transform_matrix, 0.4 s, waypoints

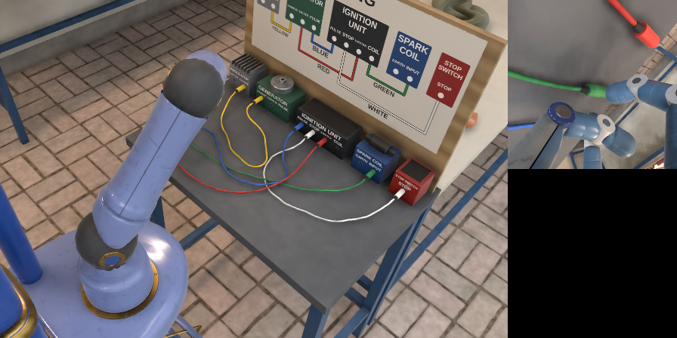R 433 267 18, 1 50 -87, 1 87 50, 32, tips 0 28 101, 19 11 133, -19 11 133. Base. Camera -163 -535 910, 52 44 -73, 69 -72 5
matrix: -1.000 0.011 0.010 0.433 0.014 0.869 0.495 0.267 -0.003 0.496 -0.869 0.018; gripper: 0.032; thumb: 0.000 0.028 0.101; index: 0.019 0.011 0.133; middle: -0.019 0.011 0.133
base: 0.000 0.000 0.000

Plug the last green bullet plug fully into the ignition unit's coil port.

matrix: -1.000 0.014 0.020 0.432 0.022 0.867 0.499 0.267 -0.010 0.499 -0.867 -0.002; thumb: 0.000 0.028 0.103; middle: -0.020 0.011 0.132
